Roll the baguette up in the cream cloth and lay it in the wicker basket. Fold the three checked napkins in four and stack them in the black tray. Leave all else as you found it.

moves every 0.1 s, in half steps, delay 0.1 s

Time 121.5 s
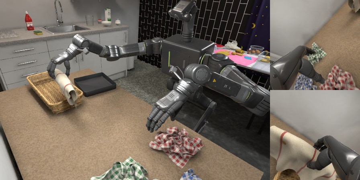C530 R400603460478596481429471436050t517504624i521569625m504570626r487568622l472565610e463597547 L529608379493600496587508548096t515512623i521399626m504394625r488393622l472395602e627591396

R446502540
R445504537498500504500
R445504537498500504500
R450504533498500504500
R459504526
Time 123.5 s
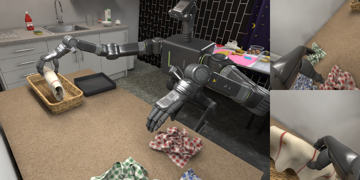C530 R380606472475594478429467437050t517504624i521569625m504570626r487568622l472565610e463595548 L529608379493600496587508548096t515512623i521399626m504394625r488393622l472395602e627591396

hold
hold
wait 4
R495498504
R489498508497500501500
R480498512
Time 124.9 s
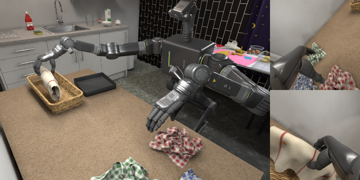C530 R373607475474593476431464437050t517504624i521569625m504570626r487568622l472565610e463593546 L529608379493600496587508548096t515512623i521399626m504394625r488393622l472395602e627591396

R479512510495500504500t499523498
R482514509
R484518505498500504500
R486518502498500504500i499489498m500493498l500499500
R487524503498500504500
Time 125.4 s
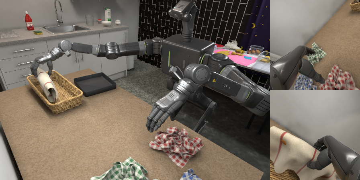C530 R367611476471592473432461438050t517505624i521569625m504569626r487568622l472565610e463591542 L529608379493600496587508548096t515512623i521399626m504394625r488393622l472395602e627591396

R490530502
R492532503499500502500t499524498
R495532502499500502500l500499500
R500526504
R505522507501500498500
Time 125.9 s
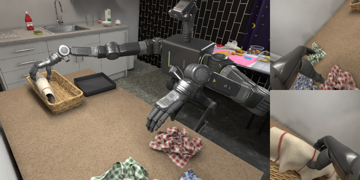C530 R364619476470591472433459438050t517505624i521569626m504569626r487568622l472564610e465590537 L529608379493600496587508548096t515512623i521399626m504394625r488393622l472395602e627591396

R512520515505500496500
R519520519506500492500
R525520522506500492500
R523516521506500492500
R523516521509500491500e497512528
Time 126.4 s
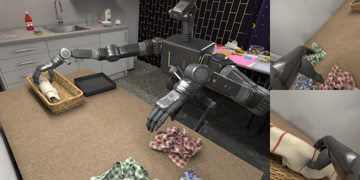C530 R366625479473593475431464437050t517505624i521569626m504569626r487568622l472563610e464596543 L529608379493600496587508548096t515512623i521399626m504394625r488393622l472395602e628591396

R522516518509500491500
R522516518507500490500
R523518516507500490500
R520518517507500490500
R520520515510500489500
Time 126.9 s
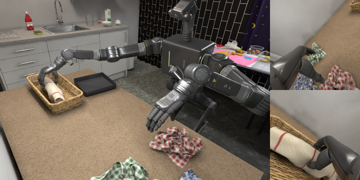C530 R371630484480596482429473435050t517505624i521569626m504569626r487568622l472563610e463600549 L529608379493600496587508548096t515512623i521399626m504394625r488393622l472395602e628591396

R518522514510500489500
R515522510510500489500
R513522509507500490500
R511518505506500492500
R507514504
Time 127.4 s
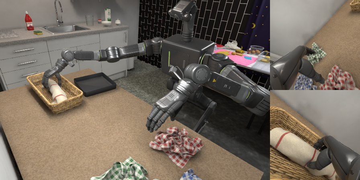C530 R375636487489599489427485433050t517505624i521569626m504569626r487568622l472563610e464601549 L529608379493600496587508548096t515512623i521399626m504394625r488393622l472395602e628591396

R505508503504498497500
hold
hold
hold
hold
R502498501
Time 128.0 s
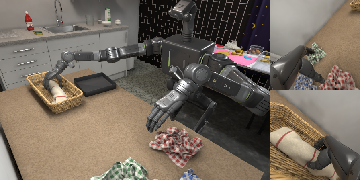C530 R376639488492599492427488433050t517505624i521569626m504569626r487568622l472563610e464600548 L529608379493600496587508548096t515512623i521399626m504394625r488393622l472395602e628591396

R502500501
R502502501
R504504502
R504506502
R504506502
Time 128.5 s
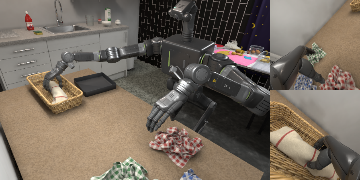C530 R376640487492599492427488432050t517505624i521569626m504569626r487568622l472563610e464601548 L529608379493600496587508548096t515512623i521399626m504394625r488393622l472395602e628591396

R502504501
R502496501
R504496502
hold
hold
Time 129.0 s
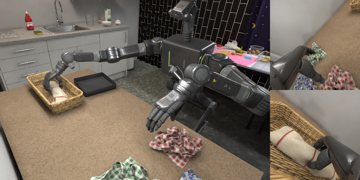C530 R376641487492599492427488433050t517505624i521569626m504569626r487568622l472563610e464601548 L529608379493600496587508548096t515512623i521399626m504394625r488393622l472395602e627591396

Rm500492498
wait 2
Ri500488497
hold
Rt499521498i500492498m500496498r501499499l500503501
R505498503t498511500i500505500m500507500r500510500l500513502
R506498505t498500500i500518500m500518499r500519500l500525499
R506500505t499496500i500520499m500519499l500521498
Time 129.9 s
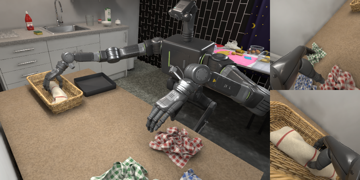C530 R377640488491599492427488433051t516508624i521574626m504575626r487574622l472573611e464601548 L529608379493600496587508548096t515512623i521399626m504394625r488393622l472395602e627591396

R504498505t499492500i500516499m500514499r500514499l501513497
R505496503t500496500i500506500
R507496504i500501500l501503499
R507496504l500501500
R506496505l500501500
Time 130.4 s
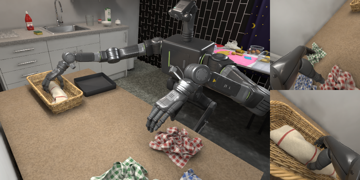C530 R377641488491599492427488433074t515502624i521591625m504592625r487592621l473592608e464603551 L529608379493600496587508548096t515512623i521399626m504394625r488393622l472395602e627591396

R504494505l500501500
R505490503
R504482500
R504474502
R502464501
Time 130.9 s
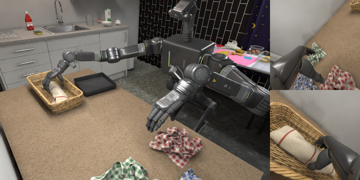C530 R378639489492599492427488433074t515502624i521591625m504592625r487592621l473592608e464603552 L529608379493600496587508548096t515512623i521399626m504394625r488393622l472395602e627591396

R502454501
R502442501
R502434501
R504430502
R506428501
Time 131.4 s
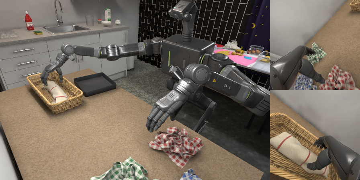C530 R378627489491599492427488433074t515502624i521591625m504592625r487592621l473592608e463598552 L529608379493600496587508548096t515512623i521399626m504394625r488393622l472395602e627591396

R512430499
R519436498
R524448497
R520464497
R512482499
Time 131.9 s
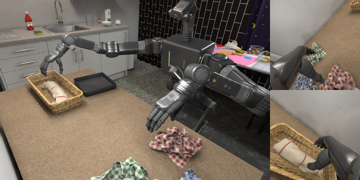C530 R381612488491599492427488433074t515502624i521591625m504592625r487592621l473592608e462592552 L529608379493600496587508548096t515512623i521399626m504394625r488393622l472395602e627591396

hold
hold
R504498500i500499500m500499500r500499500l500499500 Lt500499500i500498499r500501500
R518498496499498502500t500506500i500494500m500494500r500493500l500494501 L508498502500502500500t500494501i500503500m500506500r500507500l500504503
R536498491499496502500t500511500i500488500m500488500r500488500l500489501 L513498500500506500500t500489501i500508500m500512500r500512500l500509505
R559498485497492501500t500511500i500488500m500488500r500488500l499492500 L522500500500510500500t500485501i500506499m500511500r500512500
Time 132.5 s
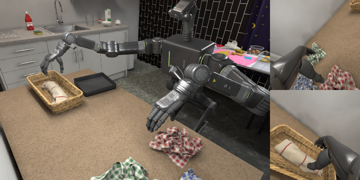C530 R383611488491599492427488432071t515504625i521589625m504590625r487590621l473588610e462592554 L529608379493600496588508548096t515510624i521402626m504395626r488396622l472396603e628591396

R575496480497488501500t500509500i500495500m500495500r500495500e503526542 L527500500500514500500t500487500i500505498m500511500r500512500l501507503
R588498473496486503500t500503500i500497500m500496500r500497500 L532502499500516500500t500488500i500507499m500512500r500512500l501509503
R595498472497484501500t500503500i500498500 L534502499500516500500t500494500i500511500m500512500r500512500l500509502
R599498470497484501500t500503500i500497500 L534506499501516498500t500494500i500510500m500505500r500505500l500509501
R597496469497484501500t500501500i500499500 L533504501501518498500t500496500i500505500m500505500r500504500l500506500
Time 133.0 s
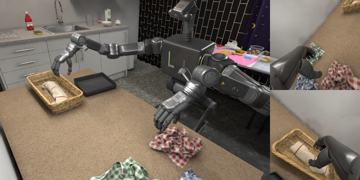C530 R401611482490599489434485426047t515515625i521578625m504578625r487578621l472580610e463600563 L535609379493600497592508537060t515490624i521415626m504415626r488416622l473412609e635591397

R597498469497484501500 L531504500500518500500i500502500l500504500
R594498470497484501500 L533504501500516500500t500496500i500503500
R596498471496484500500 L533506501500516500500t500499500i500501500
R594498470496484500500 L532506503501518498500
R594498470497484501500 L530508502501518498500
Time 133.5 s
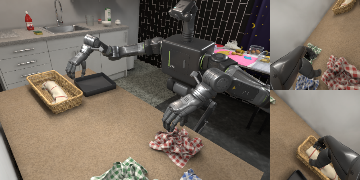C530 R424611475490598485445482418045t515517625i521577625m504577625r487578621l472580610e464604567 L543611379493600498597507524049t515485624i521422625m504420626r488420622l472418609e642591399

R595498468496484503500e501506494 L529508504501518498500
R593498467496484503500 L529508504500516500500
R593498467497486501500 L530508507500516500500
R593500467497486501500 L530506507500516500500
R595502468497486501500 L529508506501518498500
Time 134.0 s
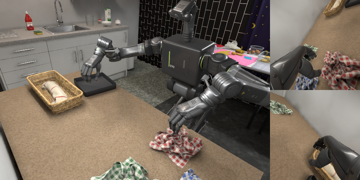C530 R447611466490598481456479413045t515517625i521577625m504577625r487578621l472580610e465607566 L551613380494600499599507509050t515486624i521421625m504420626r488420622l472418609e648591401

R592504469497486501500 L526508507501518498500
R595506468496486498500 L525508508500518500500
R593508467496486498500 L527508509500516500500
R595508468497486501500 L527508509500516500500
R595510468497486501500 L526508511501518498500
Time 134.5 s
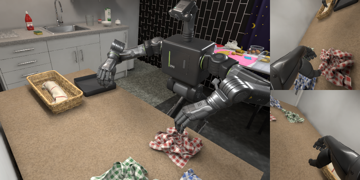C530 R470612458492597478467476409045t515517625i521577625m504577625r487578621l472580610e465611557 L557616381494600500600506494050t515486624i521421625m504420626r488420622l472418609e654590403

R592512469497486501500 L526510511501518498500
R592514469496486500500 L526510511501518498500
R593514467496486500500 L523510512500516500500
R593516467497486501500e518512444 L523510512498516499500
R592516466497486501500 L522512514499518497500
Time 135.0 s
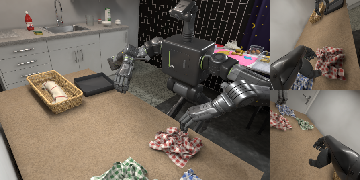C530 R494615449494596474478474406045t515517625i521577625m504577625r487578621l472580610e469615545 L563619383495600501598505480050t515486624i521421625m504420626r488420622l472418609e657590405

R590518465497486501500 L522512514499518497500
R589520462496486500500 L524514515501518498500
R587520462496486500500 L525514513500516500500
R588520460496486500500 L523514512500516500500
R585520461497486501500 L522516514499516497500
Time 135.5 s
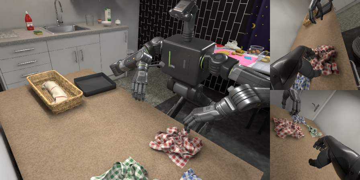C530 R516620440497596471489471405045t515517625i521577625m504577625r487578621l472580610e475619530 L569623386496600501594504465050t515486624i521421625m504420626r488420622l472418609e661589407

R585520458497486501500 L522518514499518497500
R583520457496486500500e539508446 L521518515499518497500
R582522454496484500500 L521516515498518499500
R578524453496482500500 L521516515500516500500
R577526452496482500500 L521516515500516500500
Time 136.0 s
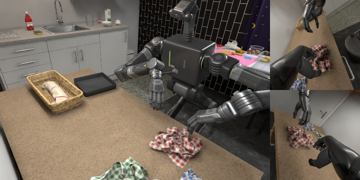C530 R537626428500595469501469405045t515517625i521577625m504577625r487578621l472580610e485622517 L575628389498600501588503452050t515486624i521421625m504420626r488420622l472418609e663588409

R566526455496484500500 L519516516501516498500
R556524461496484500500 L515514514499514497500
R539518473496488498500 L510510512498510499500
R527512482496492498500 L507506508498506499500
R515504492
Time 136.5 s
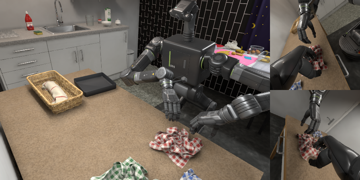C530 R552633417504594467514467407045t515517625i521577625m504577625r487578621l472580610e494625508 L579632391498600501581502442050t515486624i521421625m504420626r488420622l472418609e665588410

L503498504
hold
R498498504
hold
hold
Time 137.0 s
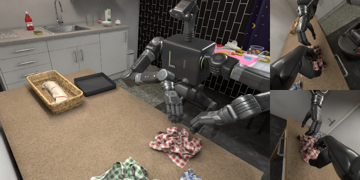C530 R554633416505594466515466407045t515517625i521577625m504577625r487578621l472580610e495625508 L579632392499600501581502441050t515486624i521421625m504420626r488420622l472418609e665587410

hold
R498498504
hold
hold
R499496502
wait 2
R497498501502496501500t500505500i500495500m500495500r500495500l500496500 L498500504500504500500t500495500i500505500m500505500r500505500l500505500
R496498498506494501500l500491500 L496502507500506500500
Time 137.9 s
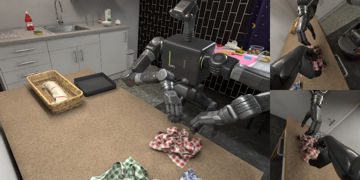C530 R554633416505594466515466407045t515517625i521577625m504577625r487578621l472580610e495625508 L579632392499600501581502441050t515486624i521421625m504421626r488420622l472419609e665587410

R494498495510490503500t500505500i500495500m500495500r500495500l500496500 L494504508500510500500t500499500i500501500m500501500
R495498493512486504500t500505500i500495500m500495500r500495500l500496500e491468482 L493506510500512500500t500494499i500503499m500502499
R496500491513484505500r500496500l500497500e485454481 L490510511500516500500t500499500i500501500m500501500
R496502491513484505500t500503499m500499500e483440480 L490510511500516500500t500496500i500503500m500502500
R496500491514484503500t500510498i500495499m500497500e483434480 L493510510500518500500t499501500i500499500
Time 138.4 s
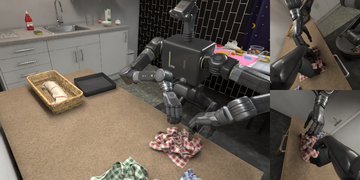C530 R553634414506597476526475407029t516524625i521568625m504569625r487569621l472571610e493619505 L578634394499600501574502433039t515480624i521426625m504425625r488425622l472423609e663590408

R495504493516482504500t500502500i500499500m500499500e487436482 L496512507500516500500
R496504495516482504500t500506499i500497499m500498499e492440480 L497514505500512500500
R497504496513484505500t499496501i500502500m500501500e498444481 L498514504t500501500
R501508498510488503500e501458485 L500516504
R501510498508492502500e504472488 L501516503
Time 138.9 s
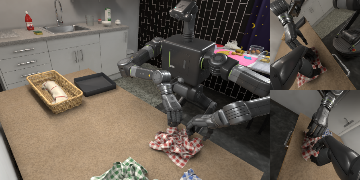C530 R552636413505599489540488409023t515529624i521566625m504567625r487569621l472570610e490604501 L577638394499600502567502426040t515480624i521425625m504426625r488425622l472423609e659592407

R502516501504496502500e504484493 L500516504
R499520502502496501500e503488495 L501516503
R501526503502498501500e502486496 L500518504
R499528502502498501500e503484495 L501520503
R502526501502498501500e505492494 L499518502
